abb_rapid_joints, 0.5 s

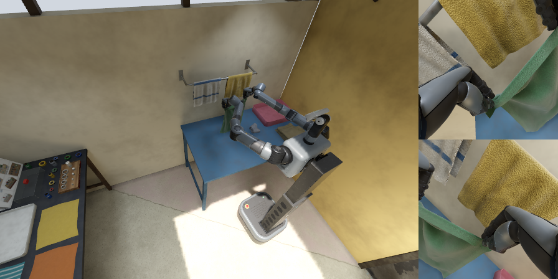R joints 68 23 -35 63 31 -70 34, 800 -93 429, 17 2 -99, 98 8 17, 0, tips 15 38 124, 24 49 125, 6 50 126, -13 47 121. L joints 80 42 -73 70 54 -52 52, 799 111 387, 17 -2 -98, -98 10 -17, 0, tips 15 -36 123, 24 -52 125, 6 -51 125, -13 -47 121. Torso joints 799. Base. Camera -289 944 1469, 56 -34 -75, -48 -88 5
T_ROB_R: MoveAbsJ [68.5,23.4,-35.2,63.3,30.9,-69.9,34.3], vmax, fine, tool0;
T_ROB_R: g_MoveTo 0.0;
T_ROB_R: Set_thumb [15.4,38.4,123.6];
T_ROB_R: Set_index [23.7,49.4,124.5];
T_ROB_R: Set_middle [5.6,49.9,125.7];
T_ROB_R: Set_ring [-12.6,47.4,121.2];
T_ROB_L: MoveAbsJ [79.5,42.0,-73.2,70.5,54.4,-51.7,51.7], vmax, fine, tool0;
T_ROB_L: g_MoveTo 0.0;
T_ROB_L: Set_thumb [14.6,-36.2,123.1];
T_ROB_L: Set_index [23.9,-51.7,125.3];
T_ROB_L: Set_middle [5.6,-50.9,125.5];
T_ROB_L: Set_ring [-12.6,-47.3,121.1];
Set_torso [799.1];
Set_base [0.0,0.0,0.0];

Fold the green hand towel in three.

T_ROB_R: MoveAbsJ [60.2,26.0,-34.7,76.3,27.4,-73.5,38.0], vmax, fine, tool0;
T_ROB_R: Set_thumb [22.7,78.1,101.4];
T_ROB_R: Set_index [21.8,26.2,112.1];
T_ROB_R: Set_middle [5.6,35.5,117.7];
T_ROB_R: Set_ring [-13.1,47.3,121.2];
T_ROB_L: MoveAbsJ [76.4,47.7,-75.1,81.7,49.3,-52.1,59.3], vmax, fine, tool0;
T_ROB_L: Set_thumb [22.7,-76.1,101.5];
T_ROB_L: Set_index [21.8,-24.0,111.1];
T_ROB_L: Set_middle [5.6,-36.6,117.1];
T_ROB_L: Set_ring [-12.7,-47.2,121.1];
Set_torso [797.2];
